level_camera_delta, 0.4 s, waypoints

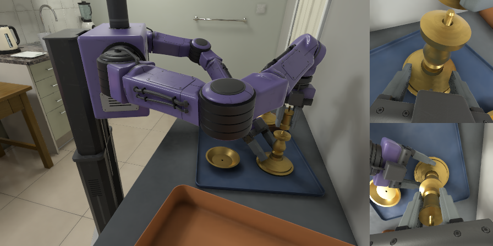R 311 333 580, 0 100 0, 97 0 -22, 31. L 295 461 598, 51 58 -63, -78 0 -63, 72. Base. Camera 1351, 0 50 87, 100 -1 0

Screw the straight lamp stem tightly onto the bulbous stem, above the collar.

R502506497500500500490 L501505499501500500499 B500500501
